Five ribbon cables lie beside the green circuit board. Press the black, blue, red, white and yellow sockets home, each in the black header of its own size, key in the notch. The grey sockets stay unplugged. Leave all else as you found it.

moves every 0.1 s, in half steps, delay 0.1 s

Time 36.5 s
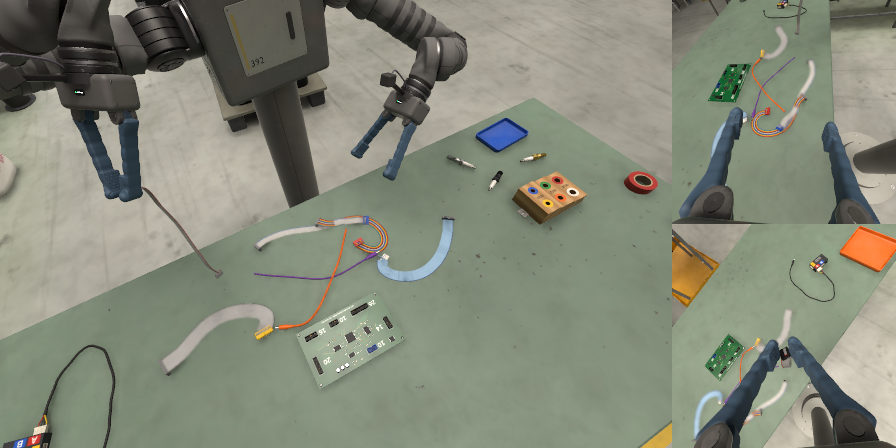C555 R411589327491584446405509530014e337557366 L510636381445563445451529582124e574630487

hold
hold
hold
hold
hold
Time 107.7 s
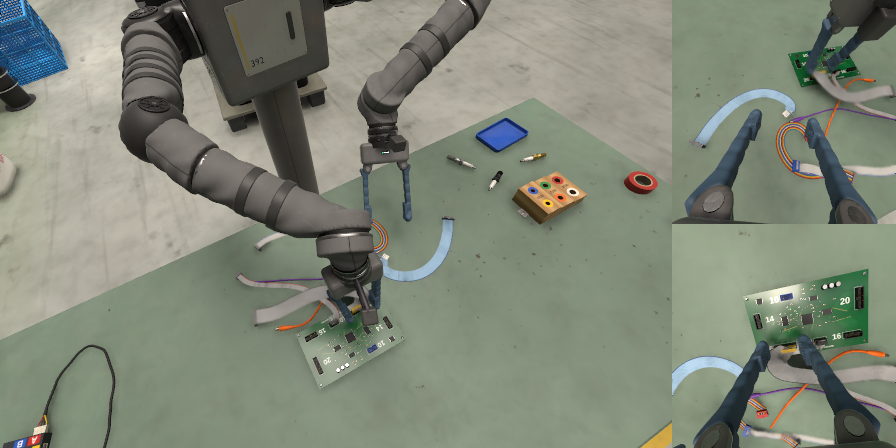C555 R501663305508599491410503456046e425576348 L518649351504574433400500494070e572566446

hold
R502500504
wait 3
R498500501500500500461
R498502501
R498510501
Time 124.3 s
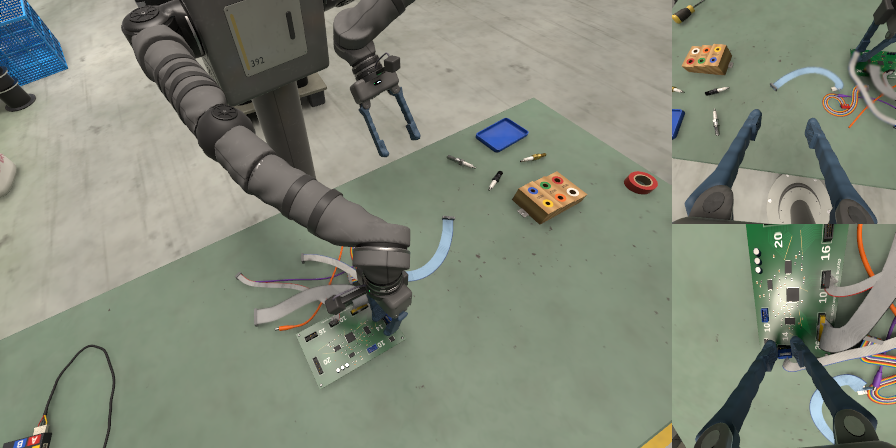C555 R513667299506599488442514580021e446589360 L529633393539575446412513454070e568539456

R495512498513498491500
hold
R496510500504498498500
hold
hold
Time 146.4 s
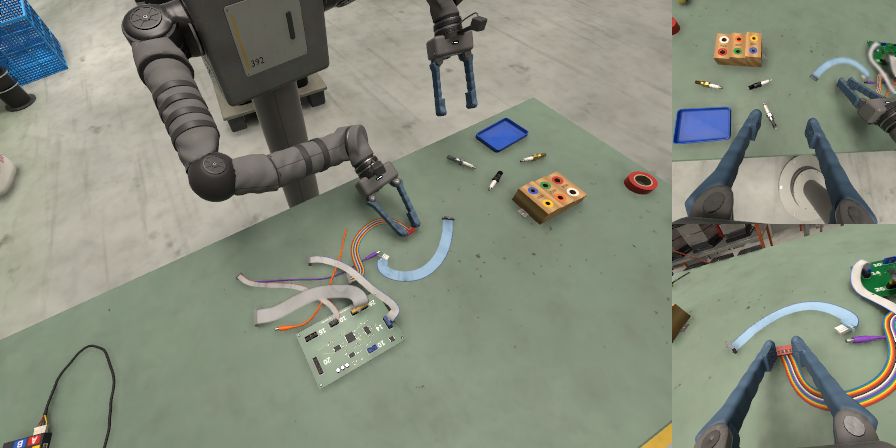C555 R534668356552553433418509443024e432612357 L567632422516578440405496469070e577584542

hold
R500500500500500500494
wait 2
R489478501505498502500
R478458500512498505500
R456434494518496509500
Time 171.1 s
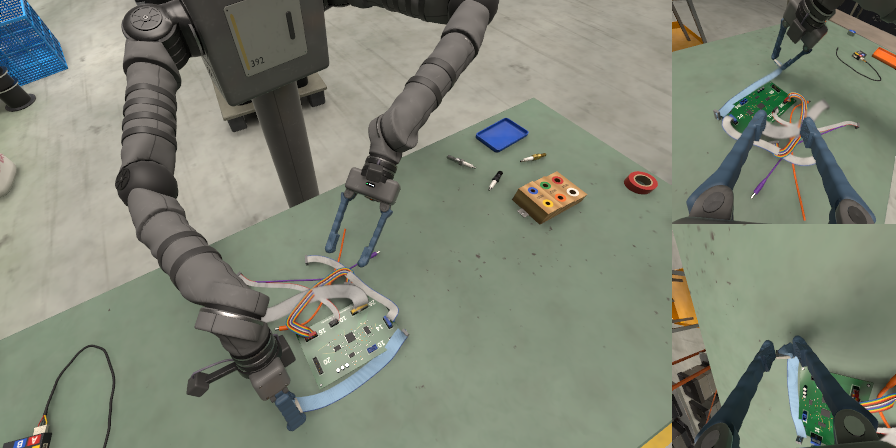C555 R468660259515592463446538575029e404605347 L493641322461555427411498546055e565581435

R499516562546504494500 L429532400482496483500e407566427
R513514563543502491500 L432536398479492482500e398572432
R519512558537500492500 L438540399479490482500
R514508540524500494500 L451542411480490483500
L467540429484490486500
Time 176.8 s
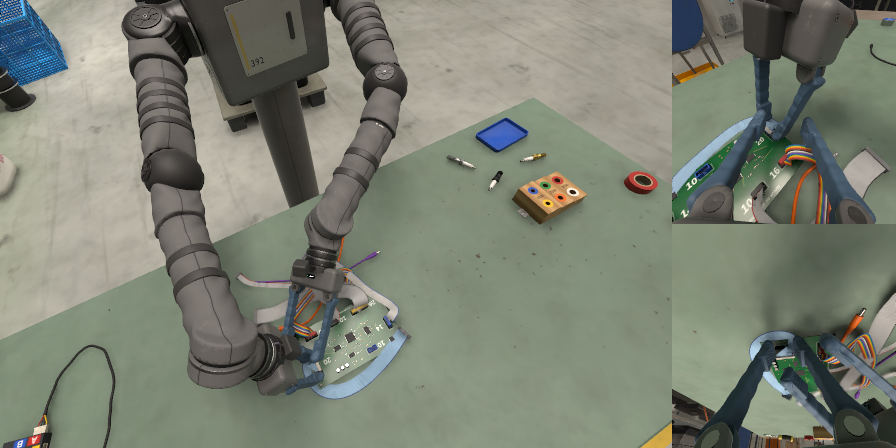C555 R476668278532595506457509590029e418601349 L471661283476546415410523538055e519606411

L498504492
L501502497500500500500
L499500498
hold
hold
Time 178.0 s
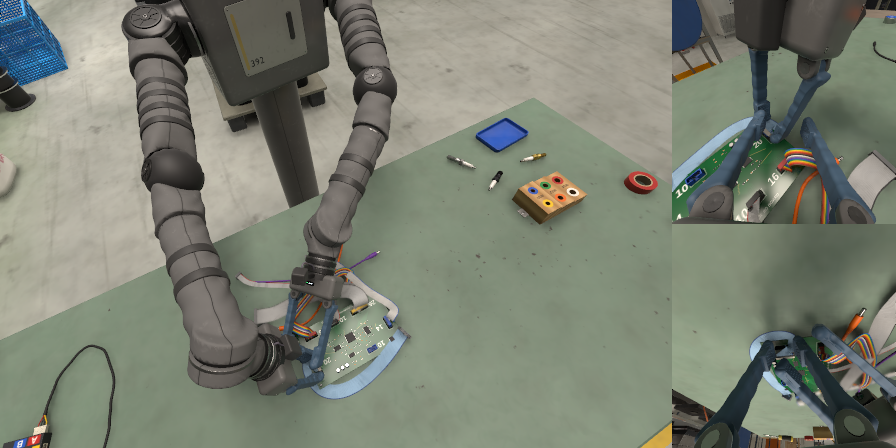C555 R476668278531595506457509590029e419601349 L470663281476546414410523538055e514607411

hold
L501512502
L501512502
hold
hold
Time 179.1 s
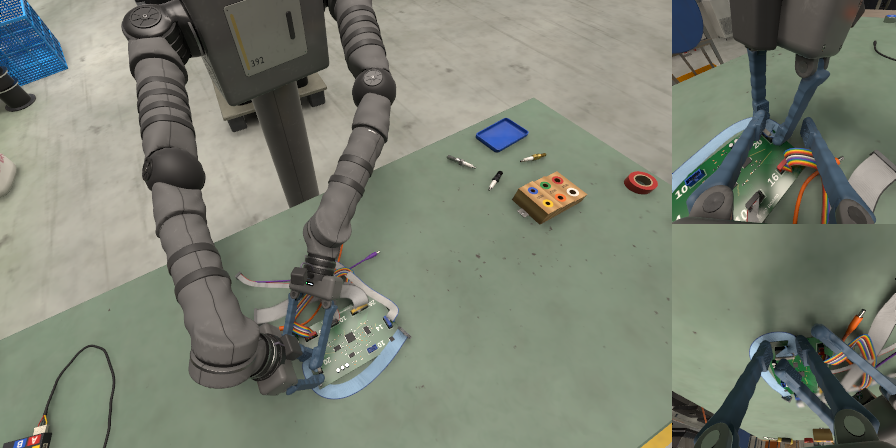C555 R476668278530595506456508589037e419601349 L470664281476545414411524538055e514608411

L502516504
L501522506
L501526506
L502530508
L504536507
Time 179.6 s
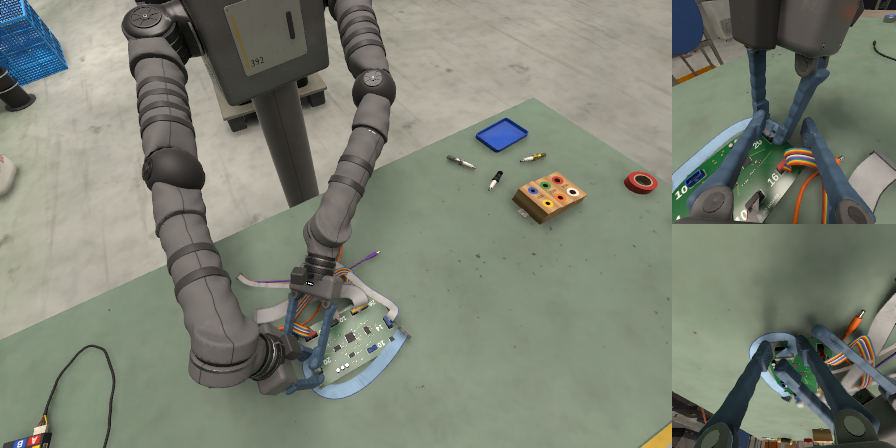C555 R476668278530595506456509589038e419601349 L470664281476544414411525538056e514608411

L505540509
L503544510
R501504497 L503546510
hold
L505546509
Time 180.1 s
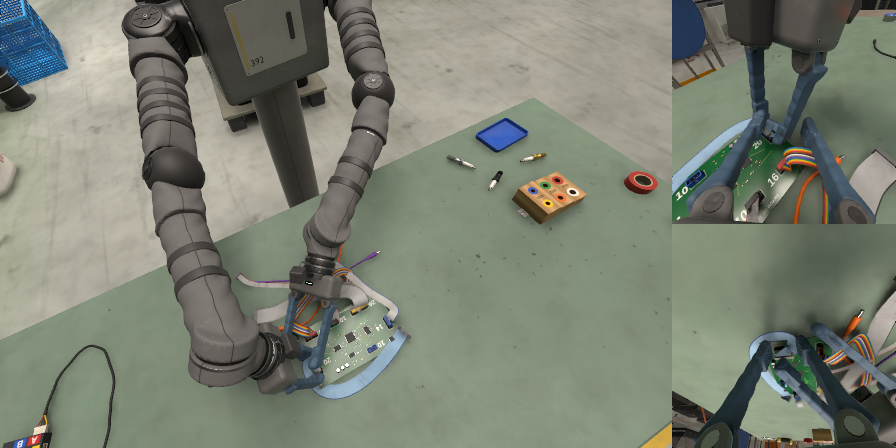C555 R476668278530595506456509589038e419601349 L470664281476543413411527537056e513610412

hold
hold
hold
L504546512
hold
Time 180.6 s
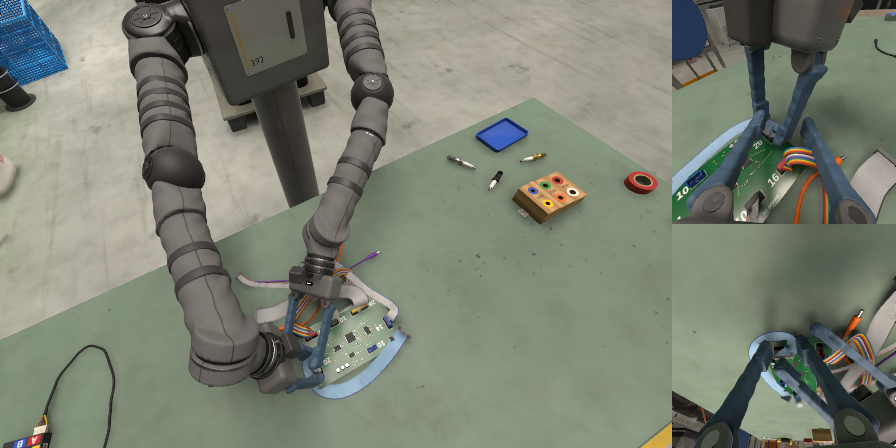C555 R476668278530595506456509589038e419601349 L470664281477543412411528537056e513611412

R502504495
R501506493
hold
R500506496
hold
hold
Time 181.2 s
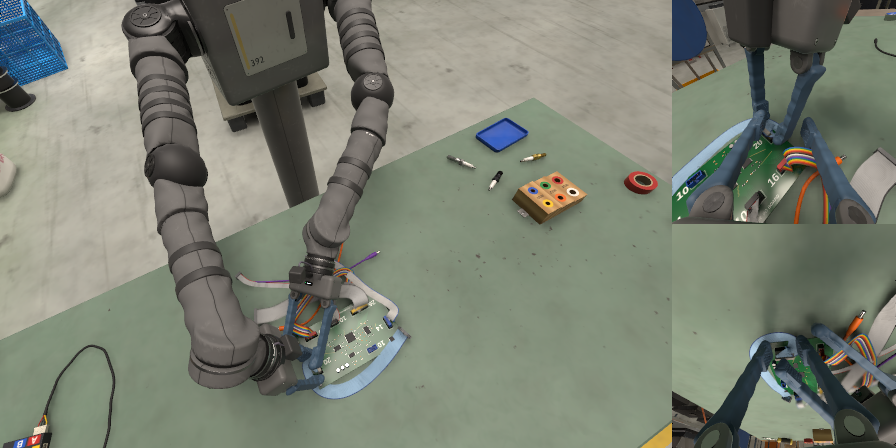C555 R476668278530595506456509589038e421599349 L470664281477543413412528537056e513611412

hold
R503502496495500512500 L503536510
R504498498489500522500 L502526508
R506498499488500520500 L501518506
L503510505
L501510506
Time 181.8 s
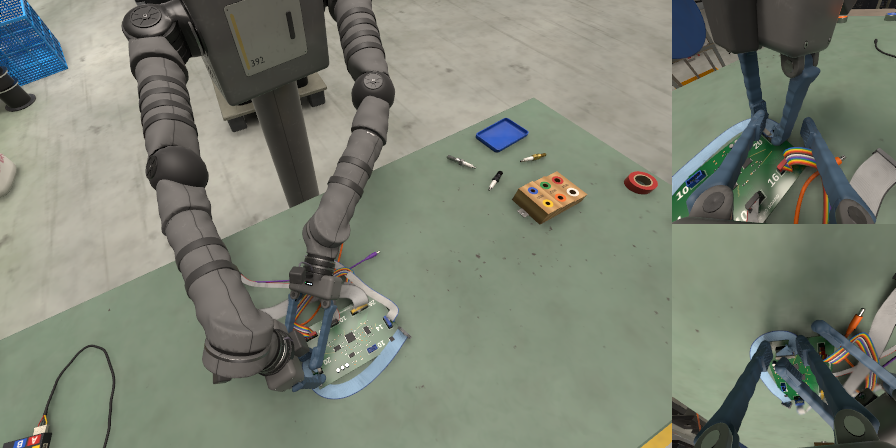C555 R476668278523597502455509589038e420601349 L470664281477543413411527537056e513610411

L501510506
hold
R500500500500500500487
hold
hold
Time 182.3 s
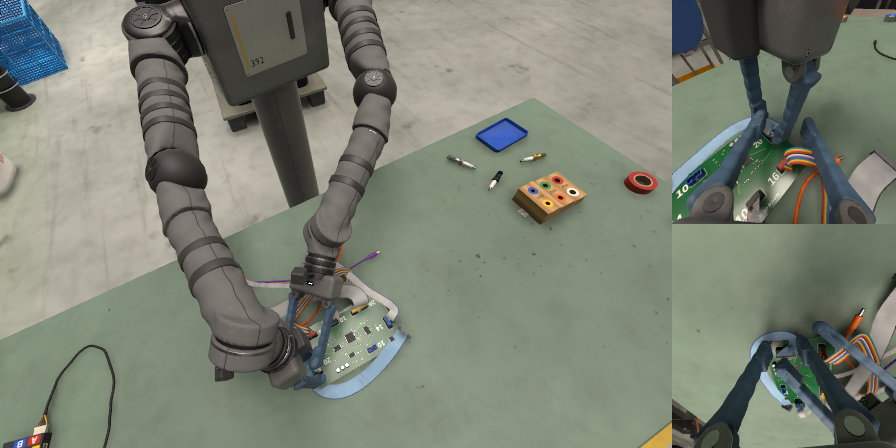C555 R476668278521598500455509589038e420602349 L470664281476545414411524538056e514608411

hold
hold
hold
hold
R501500497500500500494
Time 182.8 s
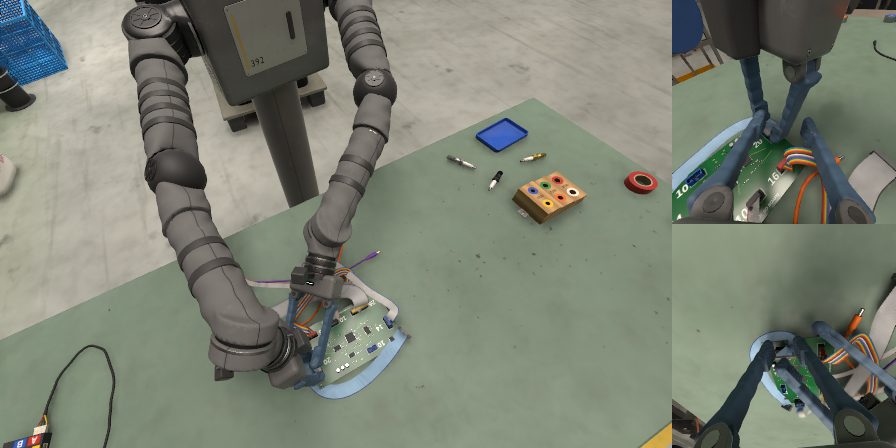C555 R476668278521598500455509589029e419602349 L470664281476545414411524538056e514608411

hold
hold
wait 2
L499508503
L499502503e504490498
L499500503e505488497
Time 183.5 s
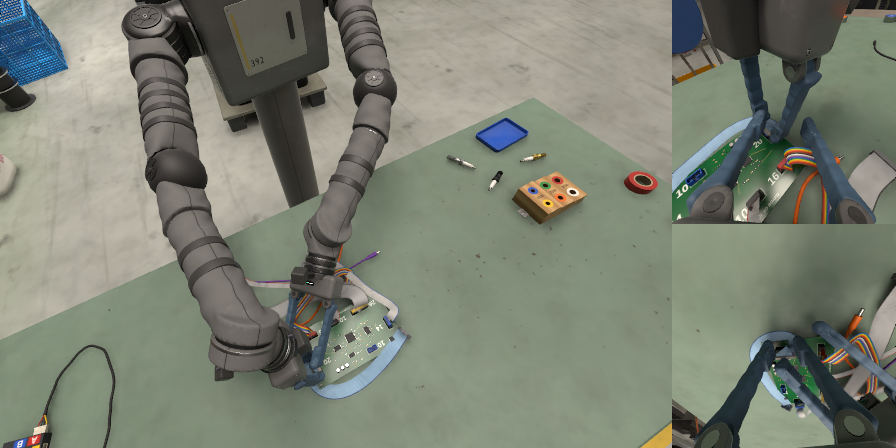C555 R476668278520598500455509589029e420602349 L470664281476545414411524538056e514608411

R502500499 L499498503
R504502500502500499500
R505504502
R507504501503500494500
R507506501507500487500
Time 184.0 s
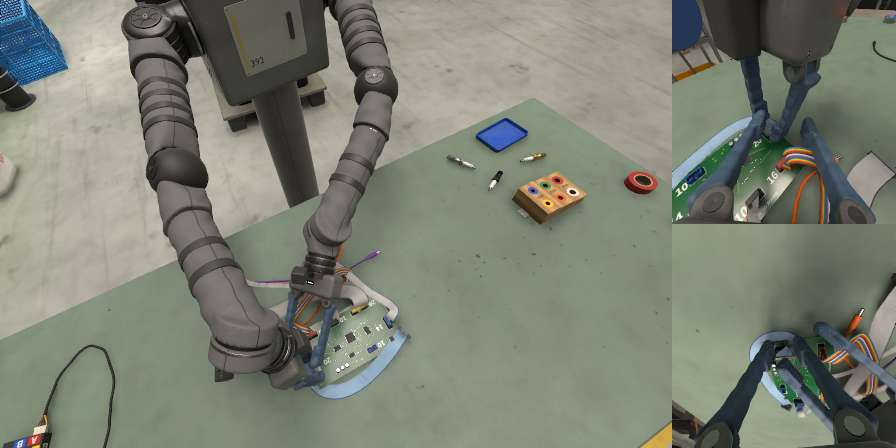C555 R476668278521598501455509589029e421601349 L470663281476546414410523538055e515606411

R507506501509502482500
R505508502509502479500
R504508500507502483500
hold
hold
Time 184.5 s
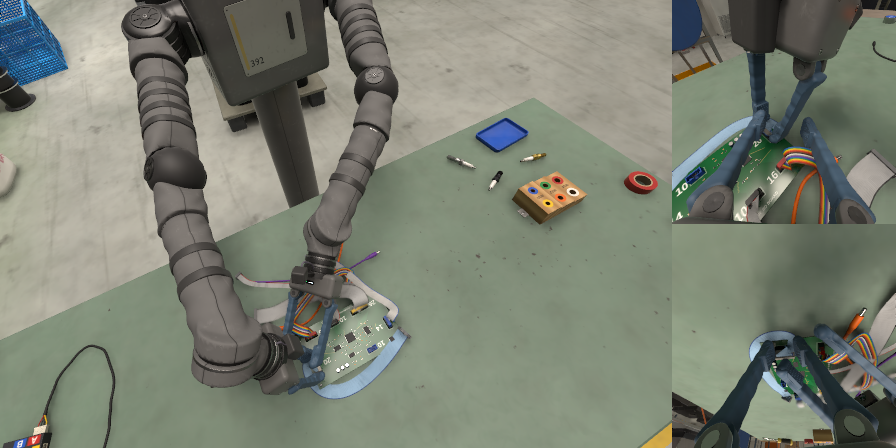C555 R476668278530595506456508589029e420601349 L470663281476546415410523538055e515606411

hold
R504506500
hold
hold
hold
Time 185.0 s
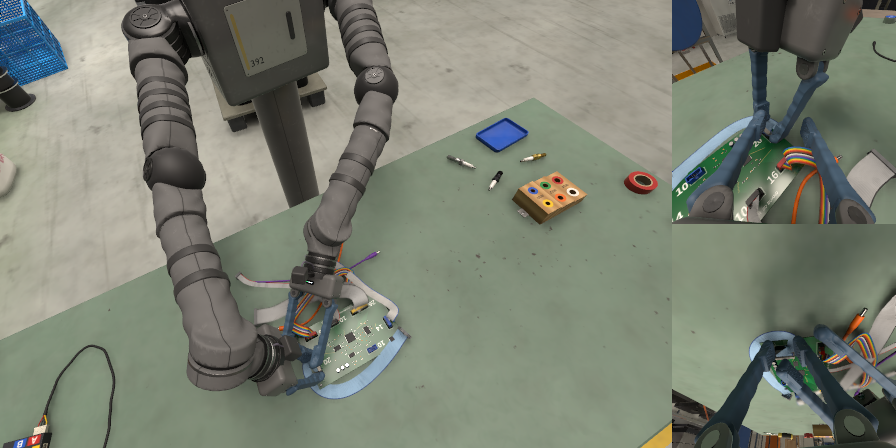C555 R476668278533594507457508590029e420600349 L470663281476546415410523538055e515606411

R504506503
R502506504 L501502497
R503506505
R503506505500498500500
R502508504 L500504500
L498508501
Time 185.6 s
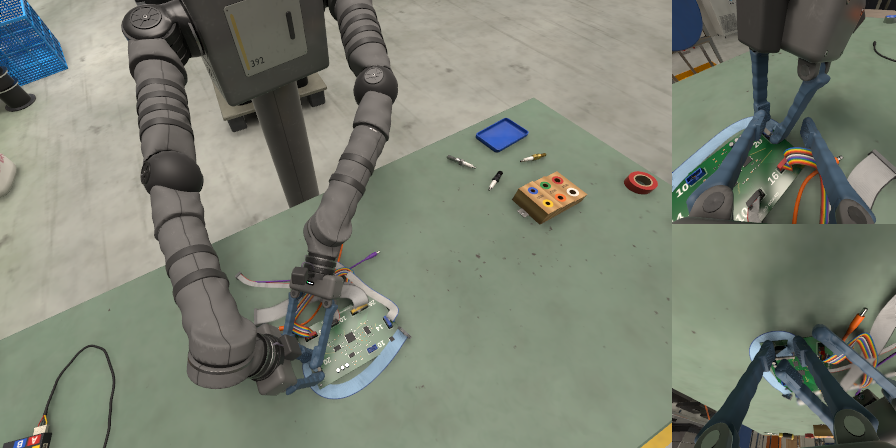C555 R476668278533594506457509590029e417602349 L470663281476546414410523538055e515606411

L499512503
L498516505
L499522507
L498526510
L498530510
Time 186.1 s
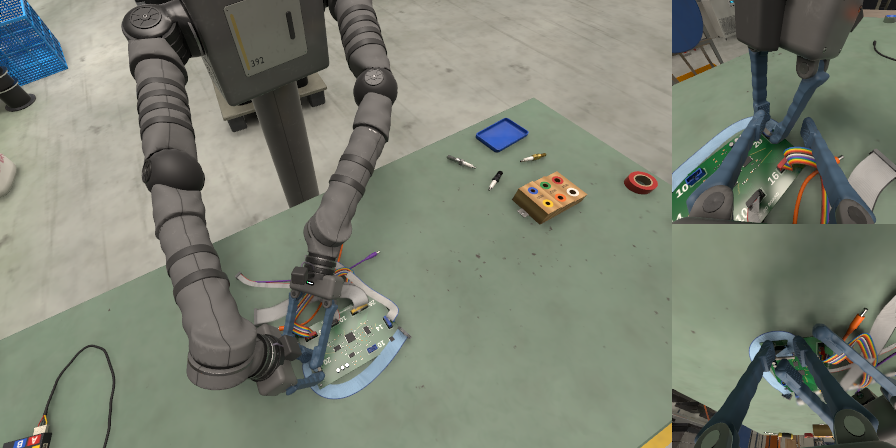C555 R476668278533594507457509590029e419601349 L470664281476545414411524538056e515608411

L498532513
hold
hold
hold
R500504500 L499524507
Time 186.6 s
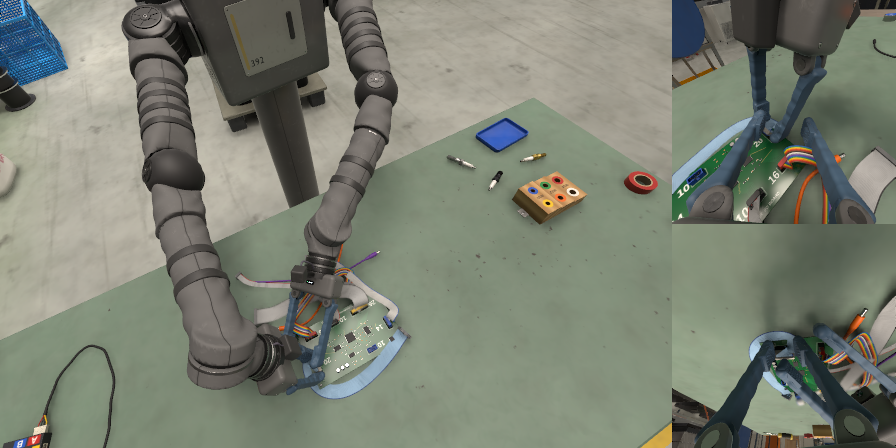C555 R476668278533594507456509590030e419601349 L470664281476544413411527538057e515609412

R501504497502500499510 L500518504
R501504497502500499508 L500516504
L500516504
hold
hold
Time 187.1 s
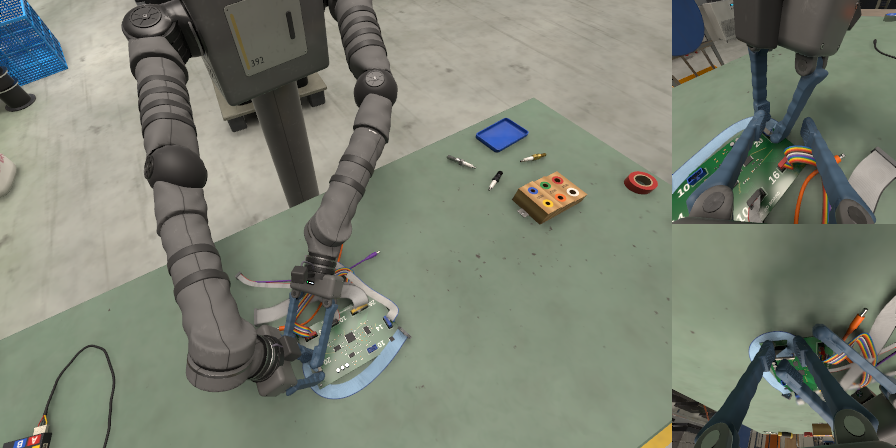C555 R476668278533594507457508590033e421600349 L470664281476544414411526538056e515608411

R499504498
hold
hold
hold
hold
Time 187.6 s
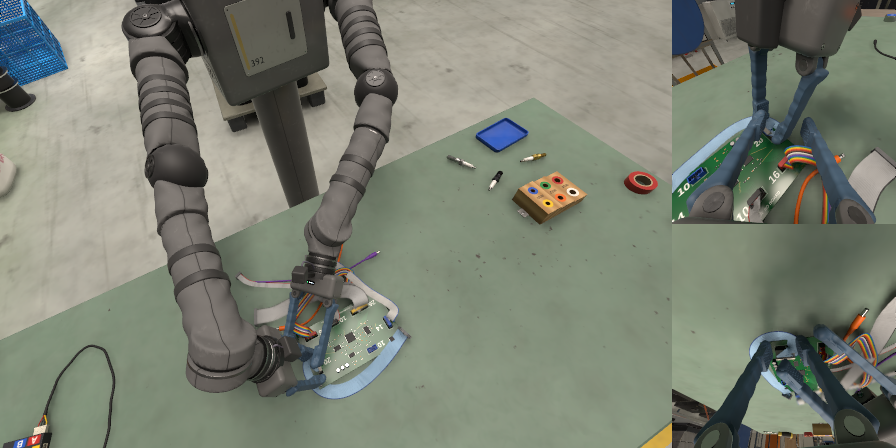C555 R476668278533594507456509590038e421599349 L470664281476545414411525538056e515608411

hold
L497516504
L496516502
hold
L495516503
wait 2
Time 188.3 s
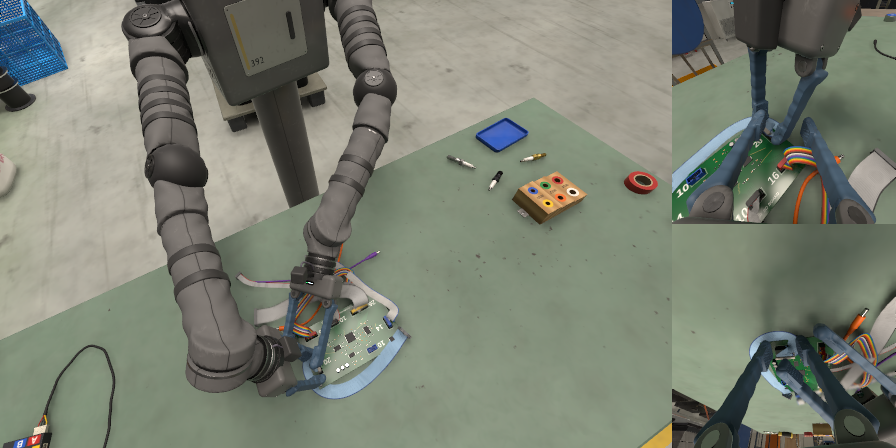C555 R476668278533594507456509590038e421599349 L470664281476545414411525538056e514608411

hold
L497520504
L498526505
L497530506
L497534508
L497536508
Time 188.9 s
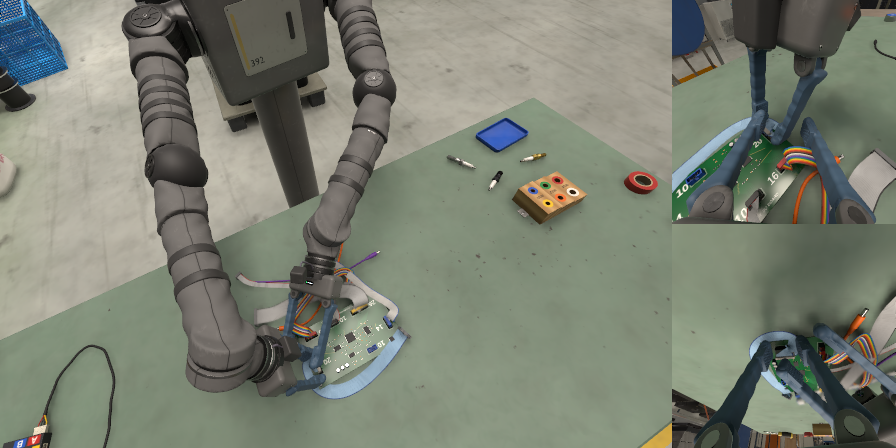C555 R476668278533594507456509590038e421599349 L470664281477544413411526537056e514609411

L498540510
hold
hold
hold
R501502497496500509500 L499530507
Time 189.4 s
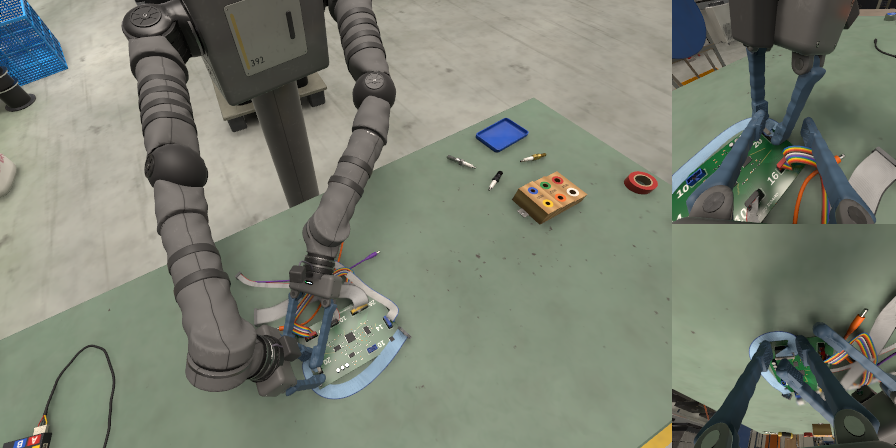C555 R476668278533594507456509590038e421599349 L470664281477543413411527537056e514610412

R501500497491500516500 L500522504
R501498497489500522500 L500516504
R501498497489500522500 L499512503
R501498497492500515500 L499510503
hold
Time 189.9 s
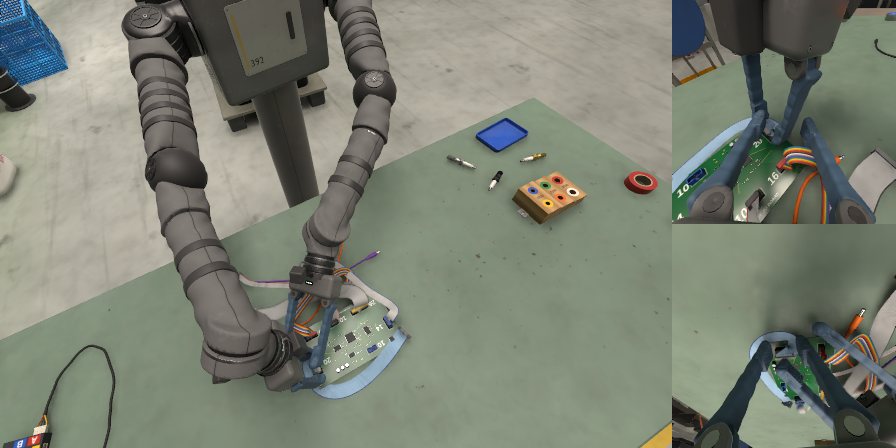C555 R476668278525597503456509589038e420601349 L470664281477544413411526537056e514609411

L499512503
hold
R499500498500500500485
hold
hold
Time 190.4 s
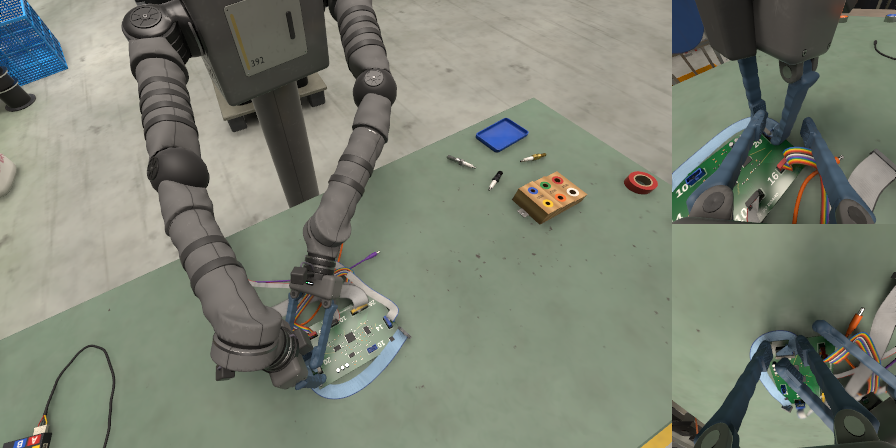C555 R476668278520598500455509589038e421601349 L470664281476545414411524537056e514608411

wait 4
R502502499500500500490
L499512503
L501506502
L501500502
hold
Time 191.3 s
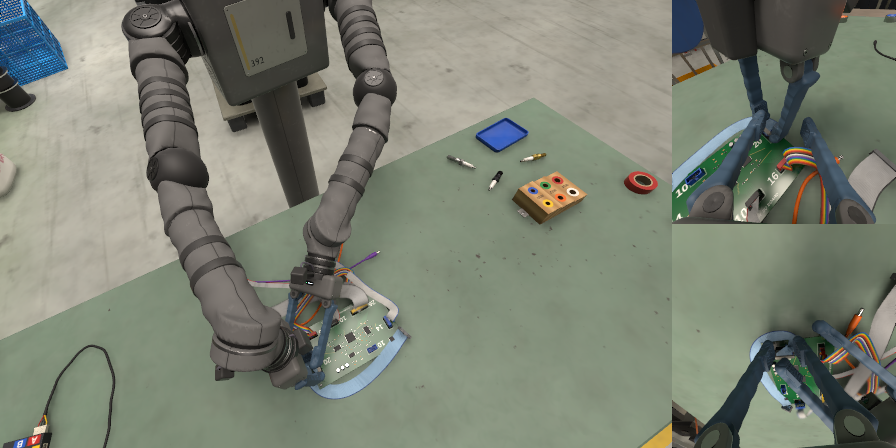C555 R476668278520598500455509589029e420601349 L470664281476545414411524538055e514608411

L501500502
hold
L500500500
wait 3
R502500499 L500496500
R500500500 L500494500
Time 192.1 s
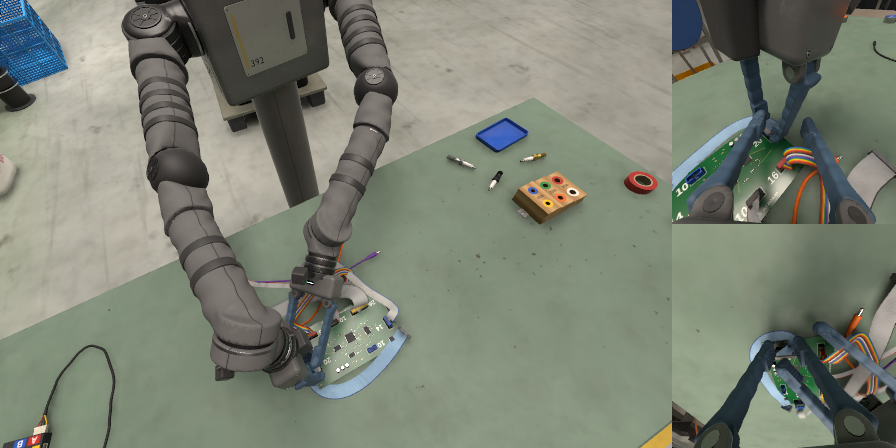C555 R476668278520598500455509589029e420601349 L470663281476546414410523538055e515607411

hold
hold
hold
L502500499
hold
hold
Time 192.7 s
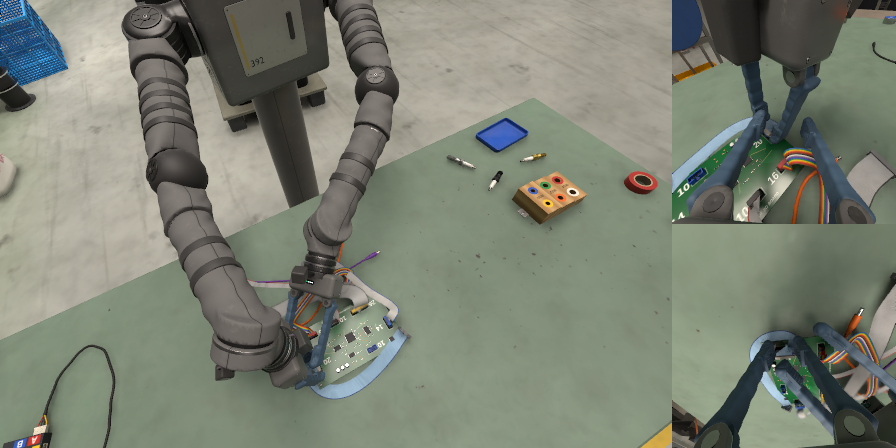C555 R476668278520598500455509589029e420602349 L470663281476546415410523538055e515606411

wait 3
R501498502
R499496503
R500496504
hold
R501500502
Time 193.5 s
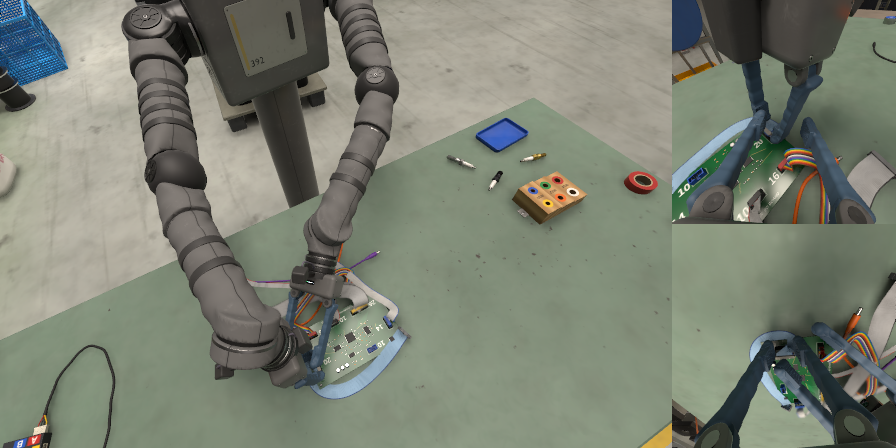C555 R476667278520598500455509589029e419602349 L470663281476546415410523538055e515606411

L500500500
hold
R502500499499500503500
R502498499496500509500
R504498498493498513500e512488501
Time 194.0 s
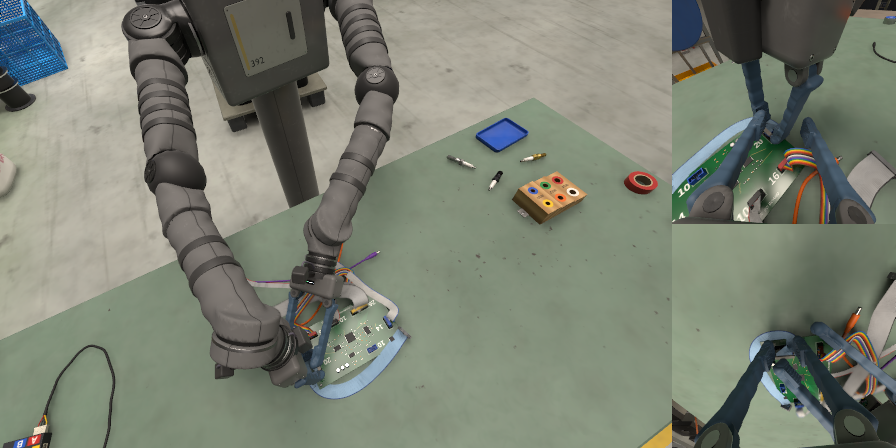C555 R476667278519598500455509589029e419602349 L470663281476546415410523538055e515606411

R501500497
hold
hold
R500502500
hold
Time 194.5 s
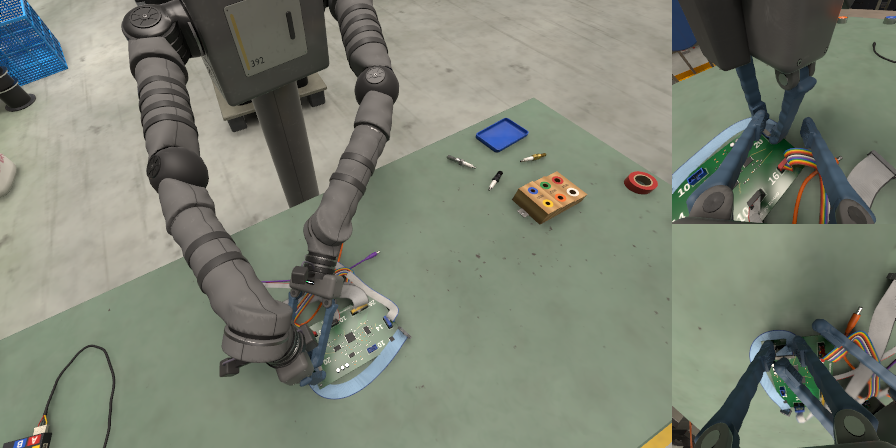C555 R476667278514599497454509588029e421601349 L470663281476546415410523538055e515606411

hold
hold
R500502500501500497500
R500504500503502494500
hold
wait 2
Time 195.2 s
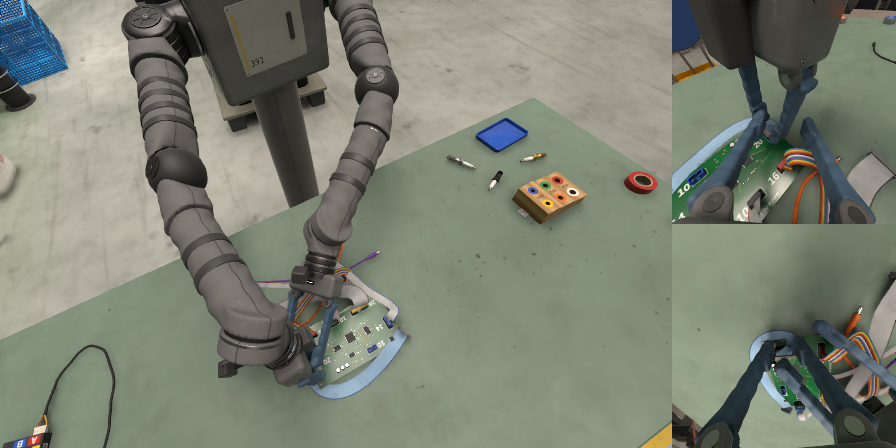C555 R476668278517599498455509589029e420601349 L470663281476546415410523538055e515606411

hold
R498502501
hold
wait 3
R499500503
hold
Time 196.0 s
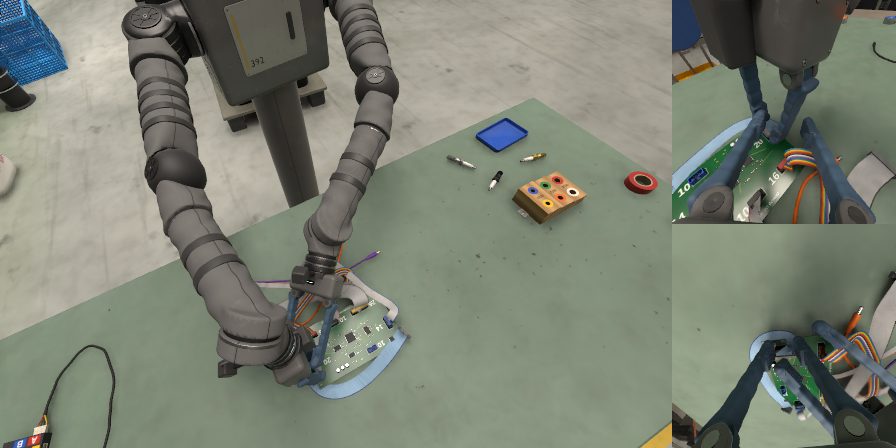C555 R476668278517599498455509589029e420601349 L470663281476546415410523538055e515606411

hold
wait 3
R500500500
hold
hold
R497500499
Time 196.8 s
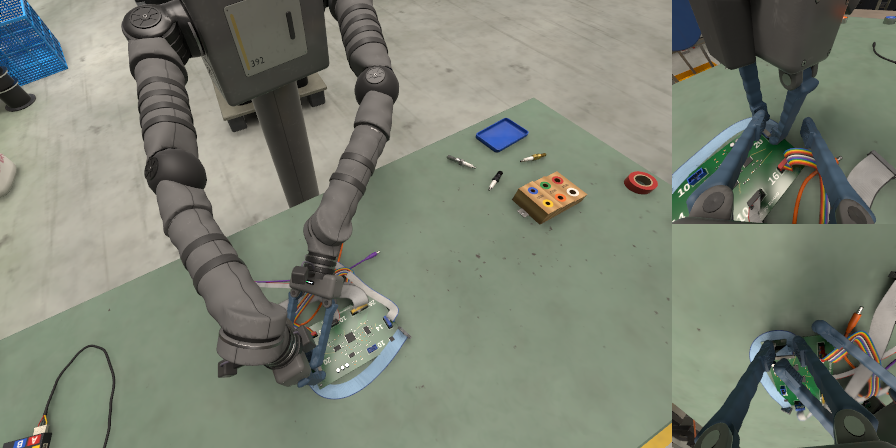C555 R476668278517599498455509589029e420601349 L470663281476546415410523538055e515606411

R497502499
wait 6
R500502500502500499500
R500502500503500496500
R500502500503500494500
R500504500504500491500
R501504502505500488500
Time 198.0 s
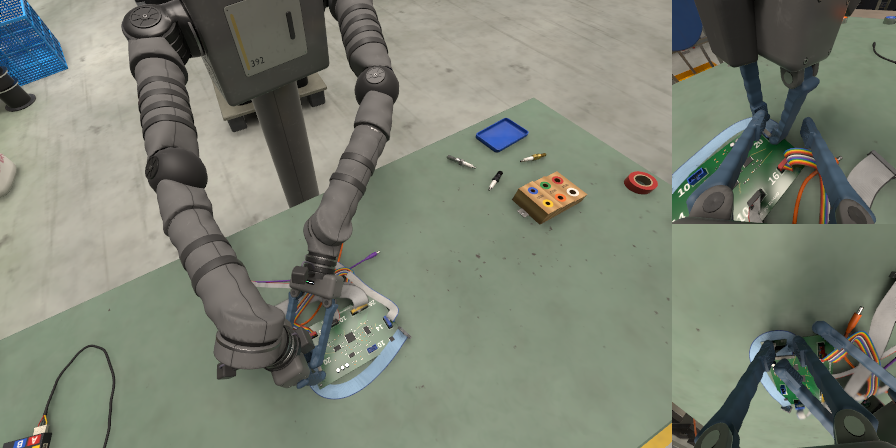C555 R476668278519598500455509589029e420601349 L470663281476546415410523538055e515606411

R501504502505500488500
hold
hold
hold
hold
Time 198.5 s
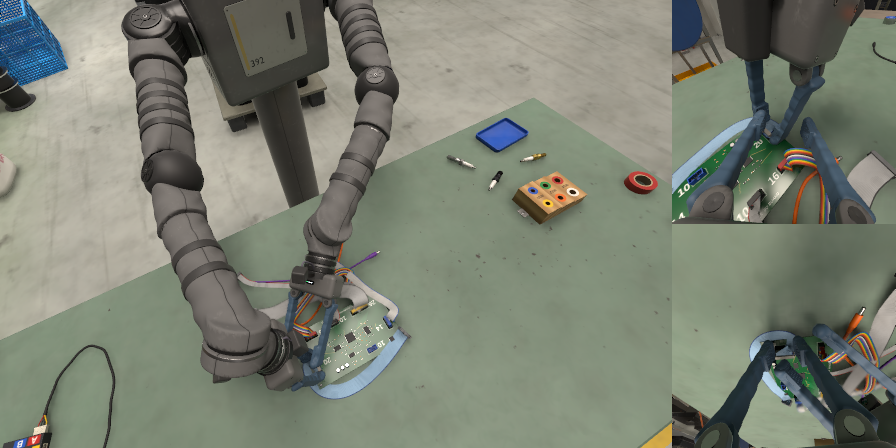C555 R476668278525597503456509589029e418602349 L470663281476546415410523538055e515606411

hold
L498502501
L497506499
R502502499 L497510499
L498510501
L499512503
R502502499500498500500 L499514503
L499514503
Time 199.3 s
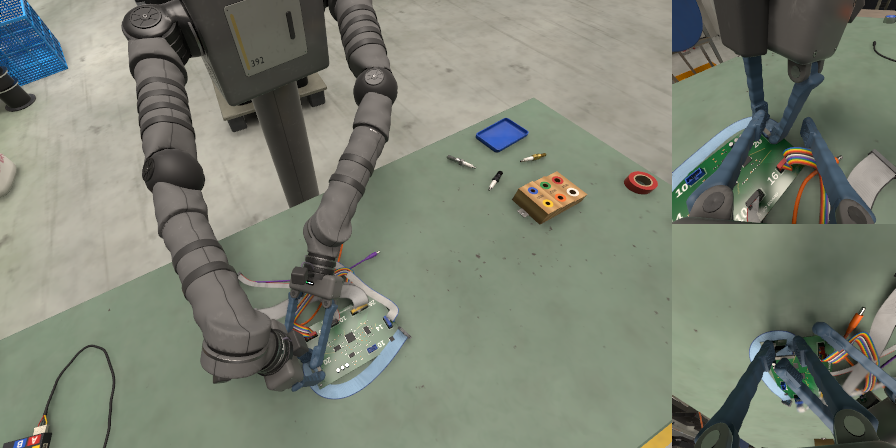C555 R476668278525597503456509589029e419601349 L470663281476546414410523538055e514607411

hold
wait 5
R502502499
hold
R504502498
hold
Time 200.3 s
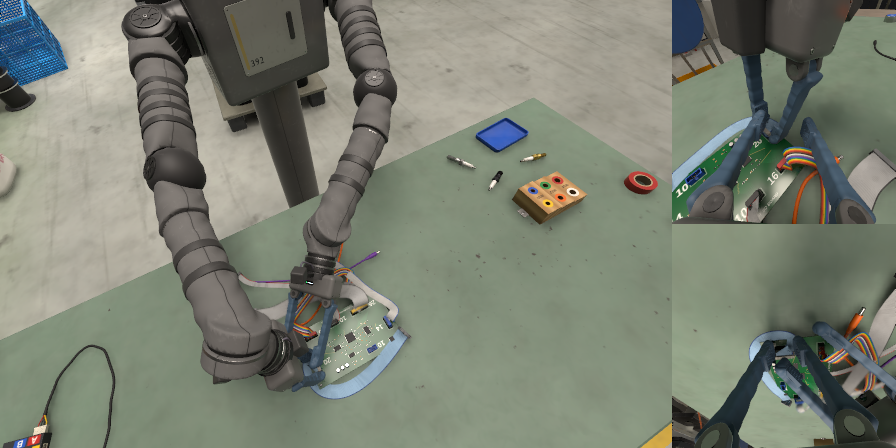C555 R476668278525597503455509589029e419601349 L470664281476545414411524538055e514608411

hold
hold
R502502499500500500510 L499514503
R502500499500500500509
L500516504
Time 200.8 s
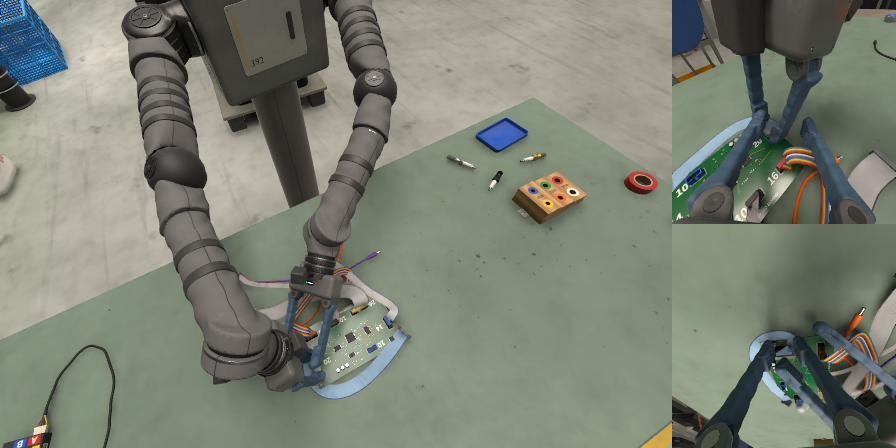C555 R476668278525597503455509589029e420600349 L470664281476545414411524537055e514608411

hold
hold
L497514504
L496516505
R499502498
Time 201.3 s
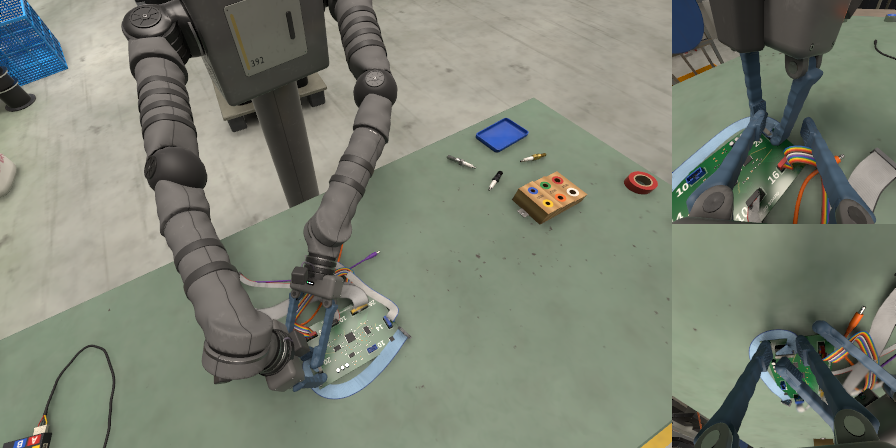C555 R477668278525597503455509589038e420600349 L470664281476545414411525537056e515608411

L497518506
L497520506
L497522506
L497526508
L497528508
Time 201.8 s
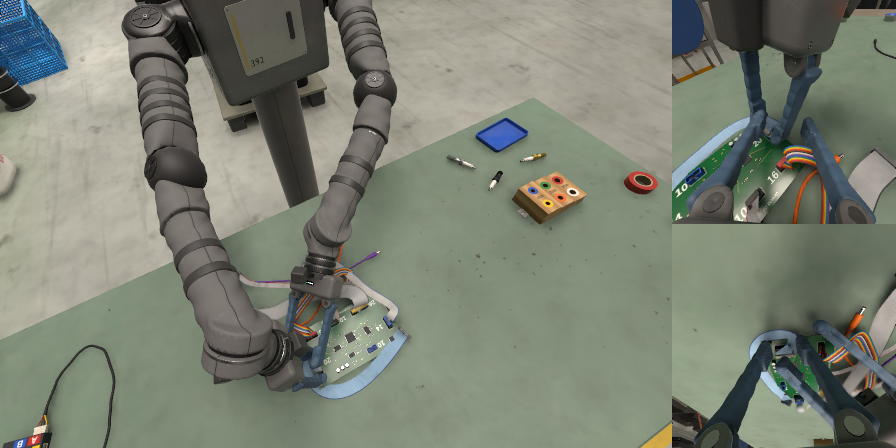C555 R477668278525597503455509589038e420600349 L470664281476545414411525538056e514609411

L497530508
L497532508
L497532508
L498530510
hold
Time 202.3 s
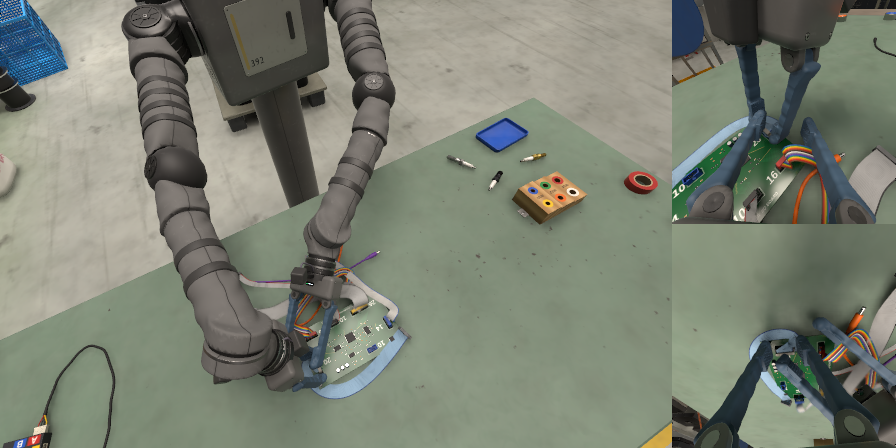C555 R477668278525597503455509589038e420600349 L470665281476544413411526538056e514610412

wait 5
R499502498
hold
hold
R499502498 L499520507
L499512503e497484495
L498504501e498478492
L498496501
